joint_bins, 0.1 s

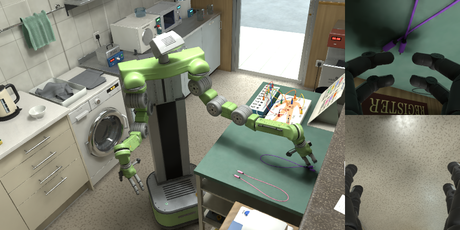R joints 26 -37 96 55 113 158 57, 396 -342 818, -2 3 -100, 87 48 0, 126, tips 18 -74 147, 18 74 147, -18 74 147, -18 -74 147. L joints 31 51 29 22 9 -100 -9, 622 625 861, 7 46 -88, -99 14 0, 22, tips 18 20 131, 18 -19 131, -18 -19 130, -18 19 131. Torso joints 578. Base. Camera 1642 -339 2111, -80 18 -57, 28 96 -9

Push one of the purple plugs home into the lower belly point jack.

128 128 128 128 128 128 128 255 128 128 128 128 128 128 128 128 128 128 128 128 127 107 139 142 120 135 122 45 128 128 128 128 128 128 128 128 128 128 128 128 128 128 128 128
